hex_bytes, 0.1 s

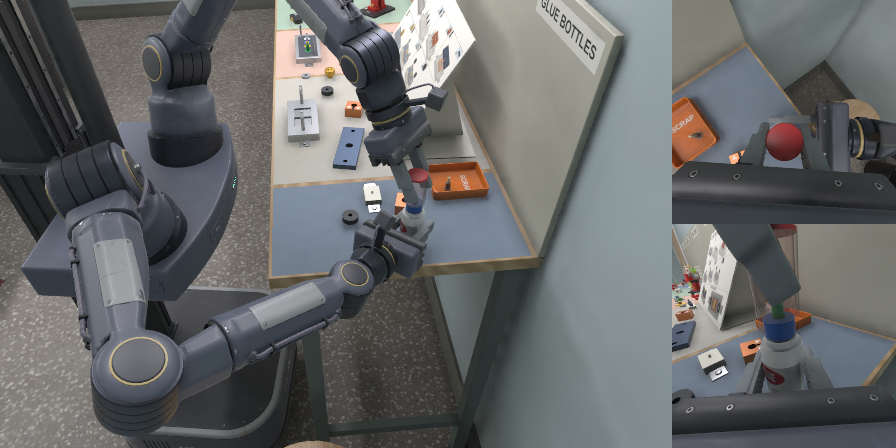R 120 639 663, 56 17 81, 82 0 -57, 41. L 116 550 651, 36 90 -27, -61 0 -80, 35. Base. Camera 681, -2 69 72, 100 3 0

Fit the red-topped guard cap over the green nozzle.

800800800800800800B497E980881A800800800C06800800800
